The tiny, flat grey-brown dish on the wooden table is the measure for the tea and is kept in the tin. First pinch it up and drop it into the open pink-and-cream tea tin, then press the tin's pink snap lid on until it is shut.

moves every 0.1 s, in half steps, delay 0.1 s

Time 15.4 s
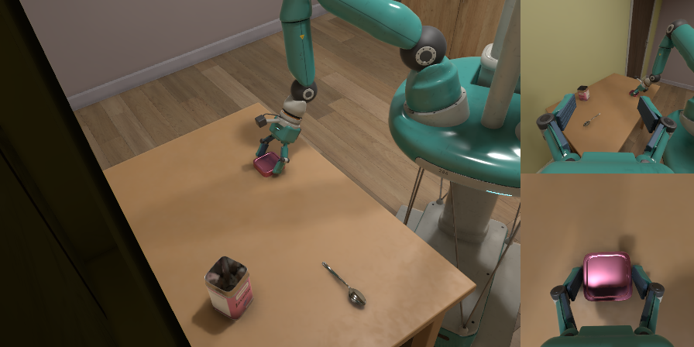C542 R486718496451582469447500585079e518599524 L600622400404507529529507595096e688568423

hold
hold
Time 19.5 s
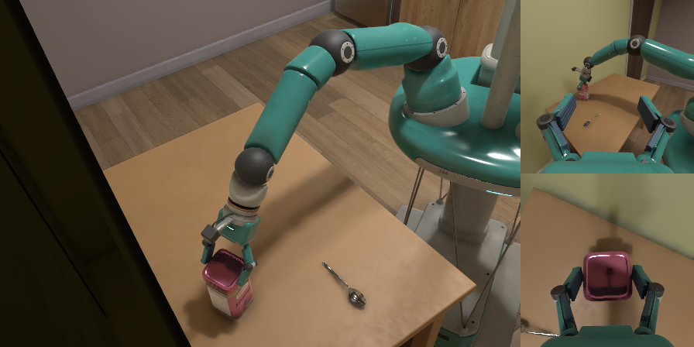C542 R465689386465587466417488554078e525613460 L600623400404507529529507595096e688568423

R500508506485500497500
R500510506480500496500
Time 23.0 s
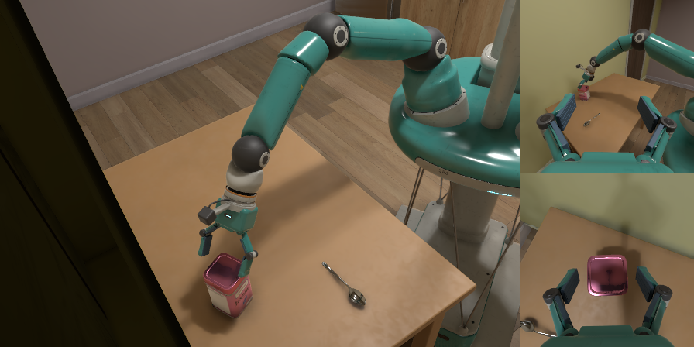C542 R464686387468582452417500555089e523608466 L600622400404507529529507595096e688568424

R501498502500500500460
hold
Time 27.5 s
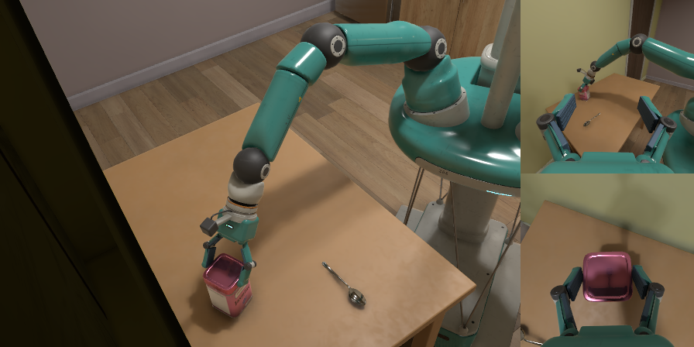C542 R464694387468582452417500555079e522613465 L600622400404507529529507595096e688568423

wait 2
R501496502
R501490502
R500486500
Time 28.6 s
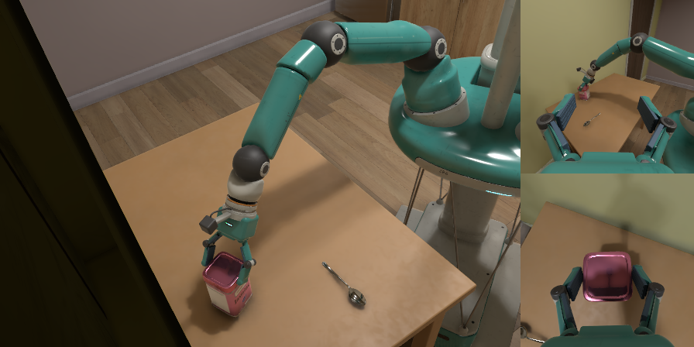C542 R464692387468582452417500555079e522612465 L600622400404507529529507595096e688568424

R501504502
R498504501500500500517
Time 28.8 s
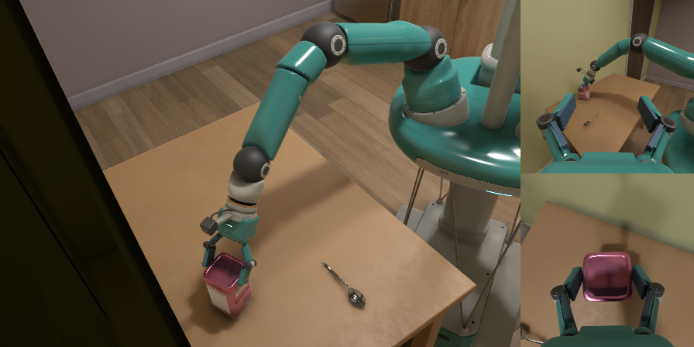C542 R464694387468582452417500555079e522612465 L600623400404507529529507595096e688568424

hold
hold
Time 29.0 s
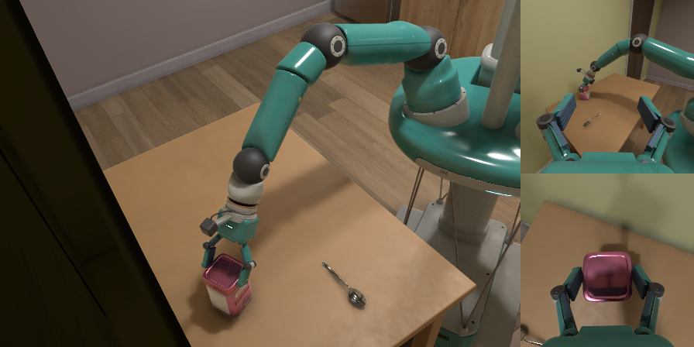C542 R464694387468582452417500555084e522613465 L600622400404507529529507595096e688568424

hold
hold
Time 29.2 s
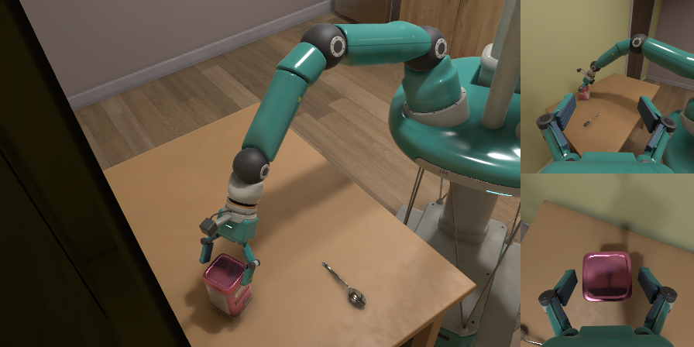C542 R464694387468582452417500555096e522613465 L600622400404507529529507595096e688568423

hold
R501494502
R501478502
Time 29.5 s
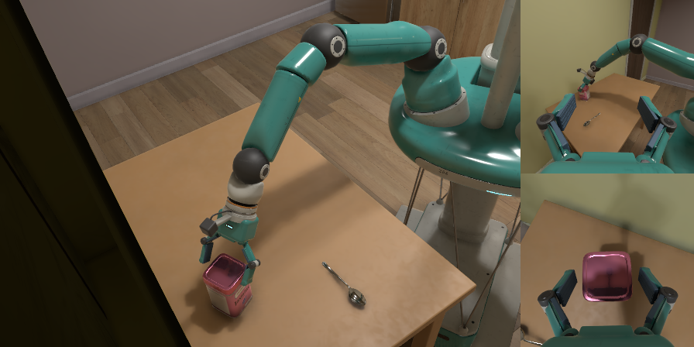C542 R464694387468582452417500555096e522613465 L600623400404507529529507595096e688568423

R504458505
R510434512
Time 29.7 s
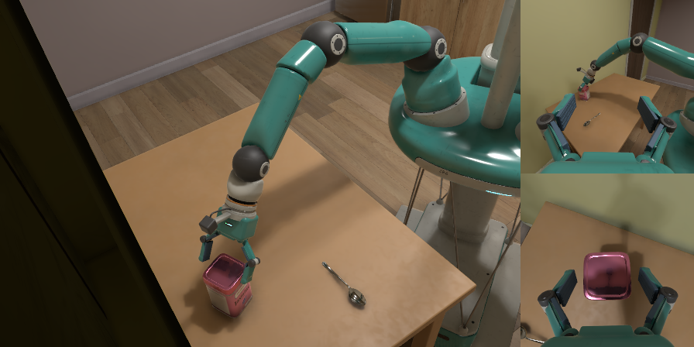C542 R464690387468582452417500555096e523610466 L600623400404507529529507595096e688568423

R517422523
R523428533
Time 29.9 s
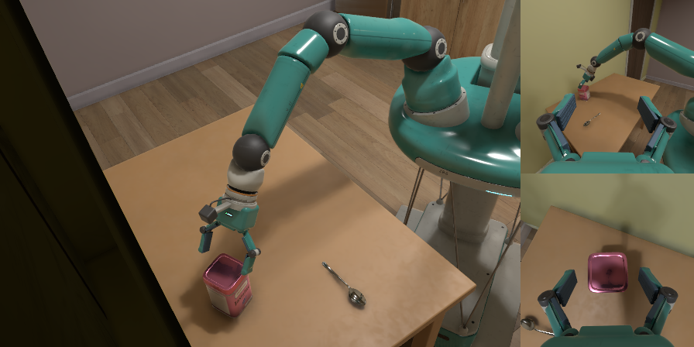C542 R466682389468582452417500555096e524604469 L600623400404507529529507595096e688568423

R524444537
R520460530
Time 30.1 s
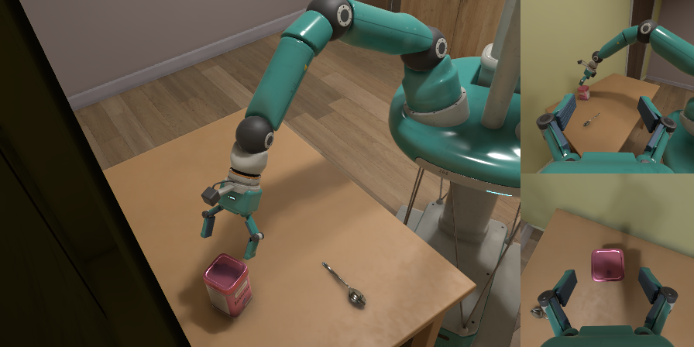C542 R469676393468582452417500555096e526597473 L600622400404507529529507595096e688568423

R515474521
R508486512
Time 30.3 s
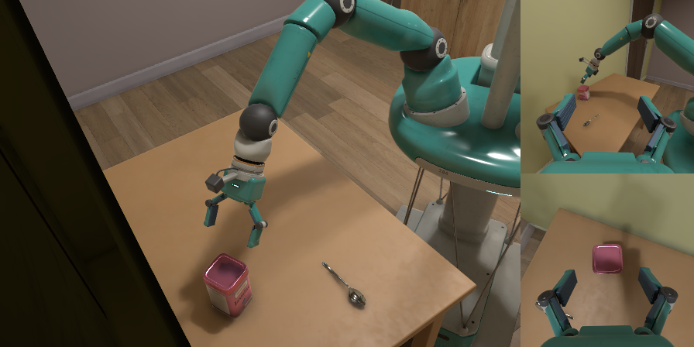C542 R470673396468582452417500555096e528594476 L600622400404507529529507595096e688568423

hold
R501498502
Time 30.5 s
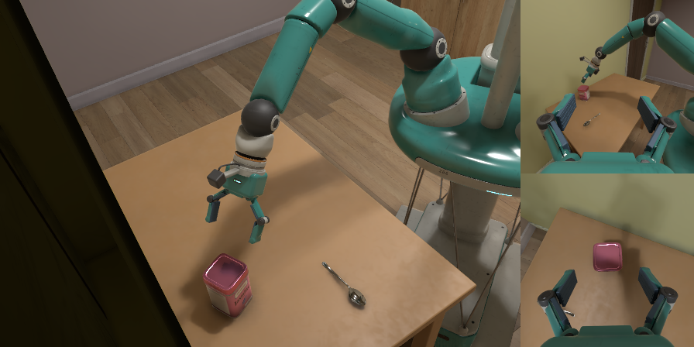C542 R470672396468582452417500555096e528593476 L600622400404507529529507595096e688568423

hold
hold
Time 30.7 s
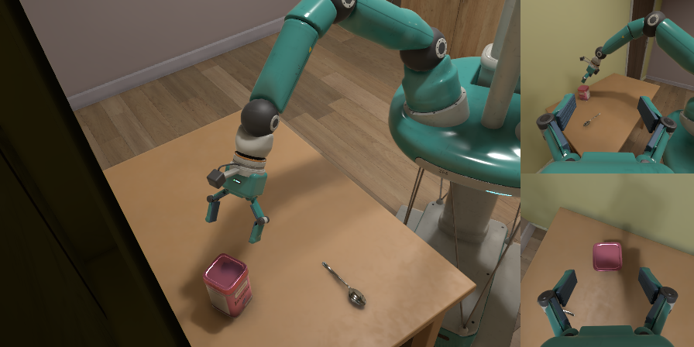C542 R471673396468582452417500555096e528593476 L600623400404507529529507595096e688568423

hold
hold
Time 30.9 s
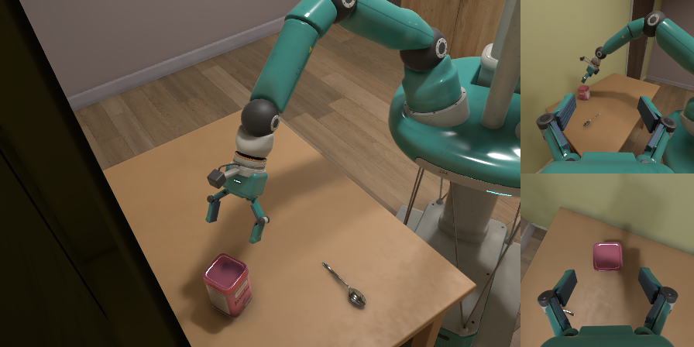C542 R471673396468582452417500555096e528593476 L600622400404507529529507595096e688568423

hold
hold
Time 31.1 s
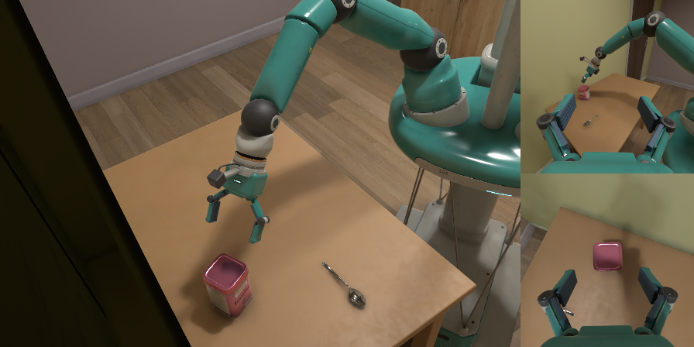C542 R471673396468582452417500555096e528593476 L600623400404507529529507595096e688568423

hold
hold
